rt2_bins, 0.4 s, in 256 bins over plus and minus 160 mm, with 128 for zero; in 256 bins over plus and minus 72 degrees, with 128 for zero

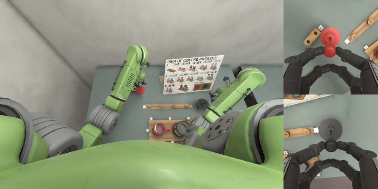R 352 -473 205, 0 0 -100, -8 -100 0, 17, tips 19 -15 145, 18 18 146, -18 4 141, -18 -5 140. L 449 21 239, 0 1 -100, -72 -69 0, 17, tips 19 14 146, 18 -19 146, -18 -5 142, -18 4 142. Base. Head 0 66. Camera 93 -2 867, 40 0 -91, 0 -100 0

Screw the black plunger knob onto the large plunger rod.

0 128 128 128 128 128 128 251 128 128 128 128 128 128 128 128 128 128 128 128 170 107 192 127 128 156 250 128 128 128 128 128 128 128 128 128 128 128 128 128 128 128 128 128
